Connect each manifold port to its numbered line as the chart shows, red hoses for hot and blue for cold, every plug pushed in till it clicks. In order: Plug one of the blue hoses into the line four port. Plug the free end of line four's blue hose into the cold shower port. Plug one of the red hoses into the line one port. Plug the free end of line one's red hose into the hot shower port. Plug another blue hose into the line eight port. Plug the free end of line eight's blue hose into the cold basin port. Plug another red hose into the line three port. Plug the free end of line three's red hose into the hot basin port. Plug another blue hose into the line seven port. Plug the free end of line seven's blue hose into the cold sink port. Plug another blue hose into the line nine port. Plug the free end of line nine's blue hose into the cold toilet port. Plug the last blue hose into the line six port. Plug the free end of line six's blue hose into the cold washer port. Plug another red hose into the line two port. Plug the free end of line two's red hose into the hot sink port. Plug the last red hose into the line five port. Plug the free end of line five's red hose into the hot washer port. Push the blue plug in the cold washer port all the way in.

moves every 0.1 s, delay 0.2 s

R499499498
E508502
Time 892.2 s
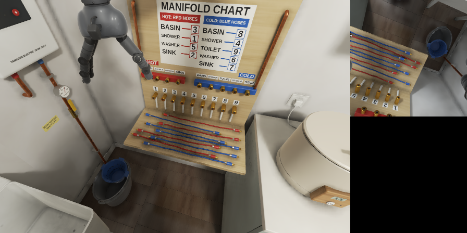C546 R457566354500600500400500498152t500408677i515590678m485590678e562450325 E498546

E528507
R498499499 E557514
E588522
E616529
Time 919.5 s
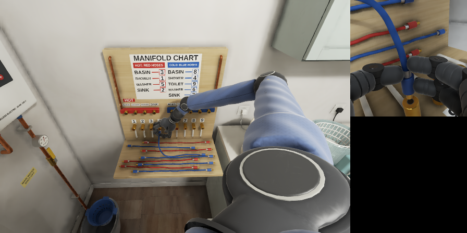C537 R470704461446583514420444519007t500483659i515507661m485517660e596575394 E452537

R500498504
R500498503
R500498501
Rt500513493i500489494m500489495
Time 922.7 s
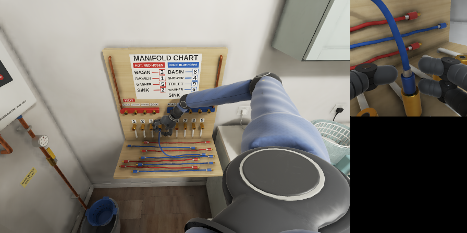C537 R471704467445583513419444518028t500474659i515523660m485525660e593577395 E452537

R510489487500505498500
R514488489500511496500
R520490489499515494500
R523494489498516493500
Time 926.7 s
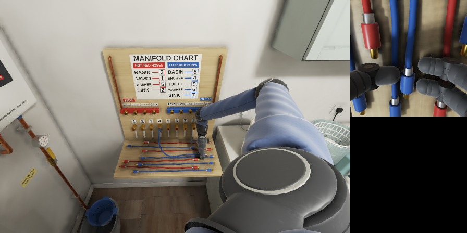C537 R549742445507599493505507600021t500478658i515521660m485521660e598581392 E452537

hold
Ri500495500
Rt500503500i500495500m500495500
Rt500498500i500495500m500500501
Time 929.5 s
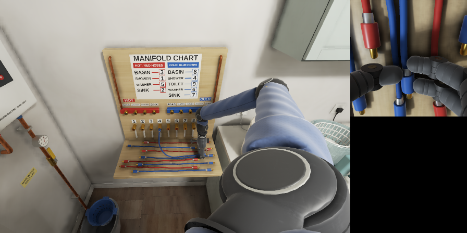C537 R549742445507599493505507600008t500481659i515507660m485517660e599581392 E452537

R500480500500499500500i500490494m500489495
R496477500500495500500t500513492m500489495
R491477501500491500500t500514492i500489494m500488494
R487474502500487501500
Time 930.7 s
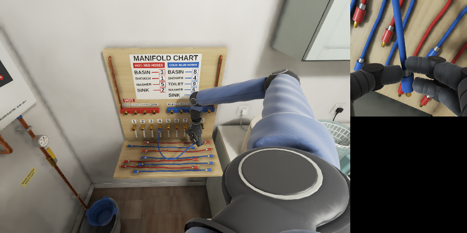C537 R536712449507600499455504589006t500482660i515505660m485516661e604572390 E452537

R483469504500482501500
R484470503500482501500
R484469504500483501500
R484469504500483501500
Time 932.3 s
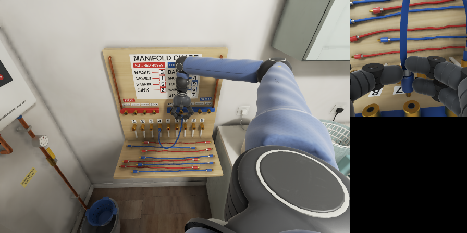C537 R511665461500600501401500515006t500482660i515505661m485516661e596561395 E452537

hold
hold
hold
R499497498
hold
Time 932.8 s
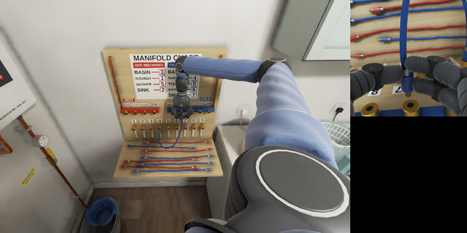C537 R511666461500600501401500514006t500482661i515505661m485516661e596562395 E452537

hold
R500498497
hold
R500498498
R500499500502500500500
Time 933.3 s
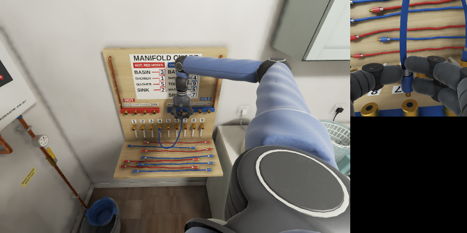C537 R510665460500600501401500514006t500482661i515504661m485516661e596562395 E452537

R500500504507499500500
R500500507509499499500
R500498506t500515491i500489494m500488494
R500498506
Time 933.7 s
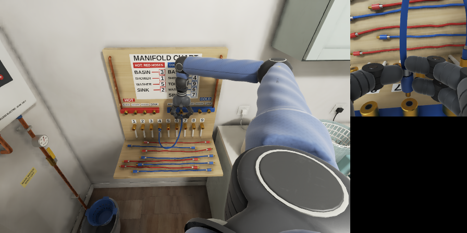C537 R510666462501600506401500514006t500482661i515504661m485516661e597562394 E452537

R500498505
R500498502
R500498500501500500500t500516490i500489493m500487494
Rt500517489i500488492m500486493
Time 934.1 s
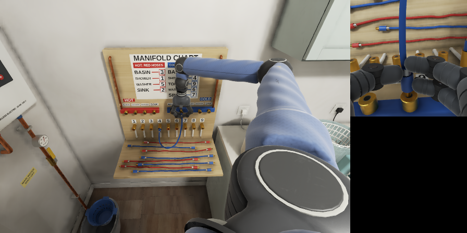C537 R510666465501600510401500513006t500481661i515504661m485516661e596562395 E452537

Rt500518488i500487492m500485492
hold
hold
R500498501
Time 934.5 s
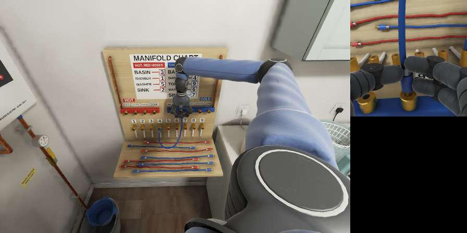C537 R510666466501599511401500513006t500482661i515504661m485516661e596562395 E452537

R500498503
R500498504
R500498505
R500498505
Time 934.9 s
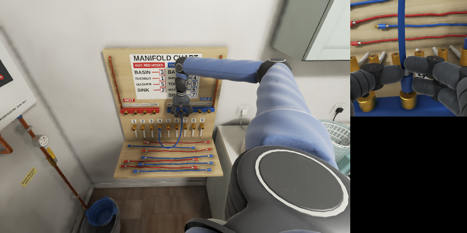C537 R510666467501599511401500513006t500481661i515504661m485516661e596562395 E452537

R500498507
R500498508
R500498508
R500498509
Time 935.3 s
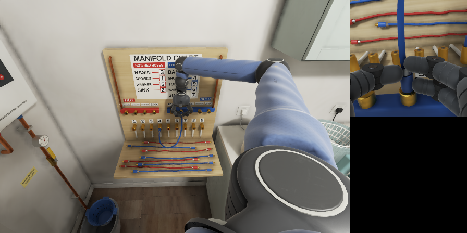C537 R510666469501599510401500513006t500481661i515503661m485516661e595562396 E452537

R500499499
hold
hold
hold
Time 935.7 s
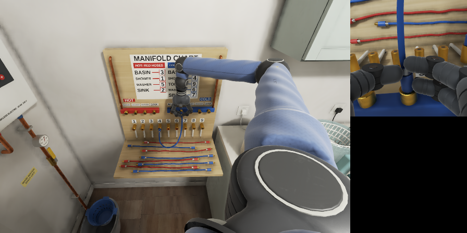C537 R510666469501599511401500513006t500481661i515503661m485516661e595563397 E452537

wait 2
R500498500
R500498499t500518489i500489493m500486493
R500498498t500512491i500497495m500492495
Rt500501497i500510499m500502498
R500498497t500493498i500517500m500509499
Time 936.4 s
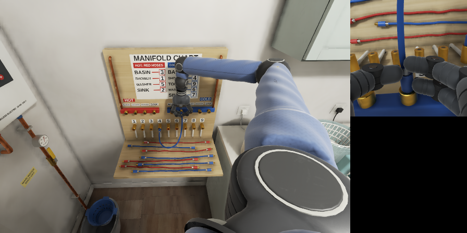C537 R510666469501599511401500513006t500481661i515503661m485516661e595562396 E452537

Rt500491499i500518500m500510500
R499497496t500491500i500514501
R499496495t500497499m500503500
R500492491i500503500
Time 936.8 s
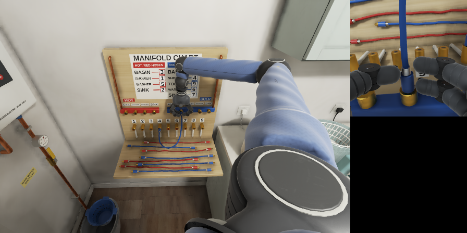C537 R510666468501599511401500513022t500476659i515518660m485522660e595562395 E452537

R499488486500499500500t500501500
R494488480500494500500
R487492474501488499500
R482498471501484499500
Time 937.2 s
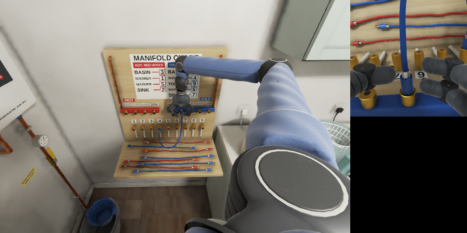C537 R510664465501599511401500513030t500473658i515525660m485525660e597562394 E452537

R478503470501483499500
R477509472501482499500
R477514474500482499500
R477519476500482500500
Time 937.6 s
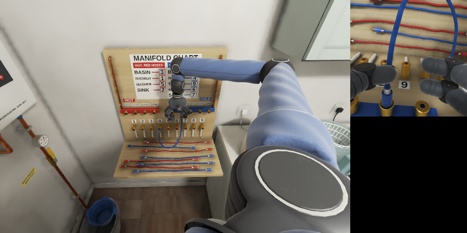C537 R502663453500599513400501491029t500473659i515525660m485525660e597562394 E452537

R476521477501482500500e492503504
R475524478501482500500
R475526479501481501500
R476529480501482501500
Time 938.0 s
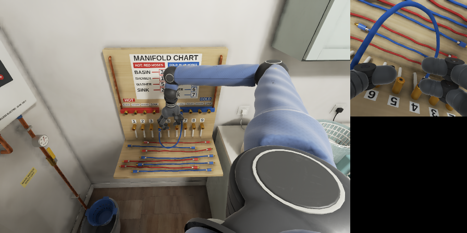C537 R492672443498599514407503463029t500473659i515525660m485525660e593564396 E452537

R476530480501482501500
R476531481501482501500
R476532482501482502500
R476532482501481502500
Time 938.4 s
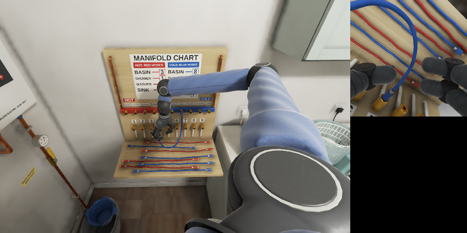C537 R480685435494599514421503438029t500473659i515525660m485525660e587568399 E452537

R476532482501481502500
R477532482501482501500e483514504
R477531483501482501500e481514504
R477531483501482502500e480513504
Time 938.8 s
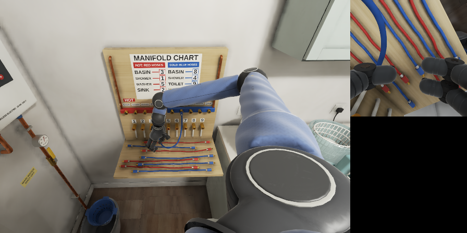C537 R469700428488599512442503419029t500473659i515525660m485525660e579575401 E452537

R478531483501482502500e480515503
R477530483501482502500
R477531482500482502500
R477531482500482502500
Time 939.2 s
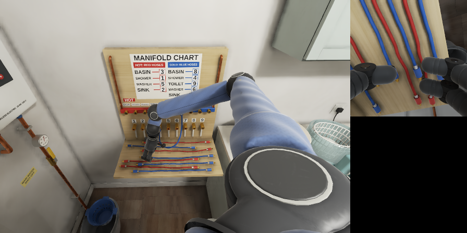C537 R459715421484598509467503406029t500473659i515525660m485525660e569581403 E452537

R477530486501482502500
R481525503501485501500
R486518521500490501500
R491508538500495501500e481503502
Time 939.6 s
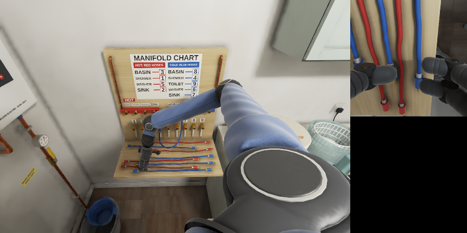C537 R448730414481598504495503400029t500473659i515525660m485525660e559589404 E452537

R497500548e485498502
R499497553e484499502
R500498551
R498497545
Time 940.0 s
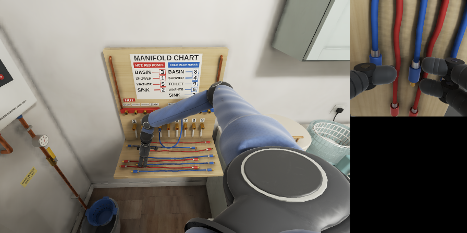C537 R444735429480598502505503400029t500473659i515525660m485525660e551590405 E452537

R499497538
R500498528
R500498518
R500497508
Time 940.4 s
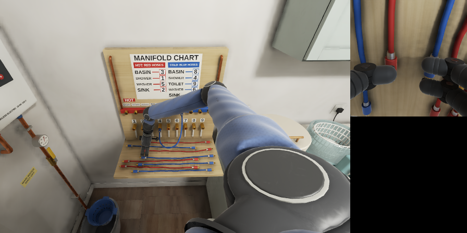C537 R444735450480598501504502400029t500473659i515525660m485525660e544591406 E452537

hold
hold
hold
hold
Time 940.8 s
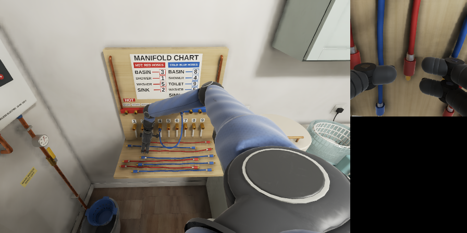C537 R444735455480598502504503400029t500473659i515525660m485525660e542591406 E452537

R501499499
hold
hold
hold
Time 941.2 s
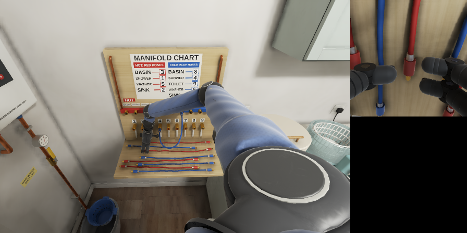C537 R444735455480598502504503400029t500473659i515525660m485525660e542591406 E452537

hold
hold
R500499500495501500500t500501500
R500500501490502501500t500504498i500497499m500497499
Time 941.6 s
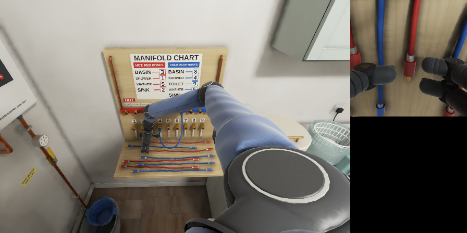C537 R444735455480598502504503400029t500473659i515525660m485525660e542591406 E452537

R500505500492501501500t500503500i500497500m500497500
R501511498t500503499i500497499m500497499
R500514498t500508497i500493498m500494498
R499513498t500500499i500499500m500499500
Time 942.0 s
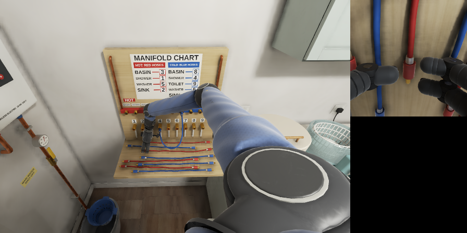C537 R444737455479598493502493400024t500476658i515523660m485523660e538593405 E452537

R500509497t500503499i500496499m500496499
R501505497t500496503i500502502m500502502
R501503498i500502501
Rt500496503m500502501
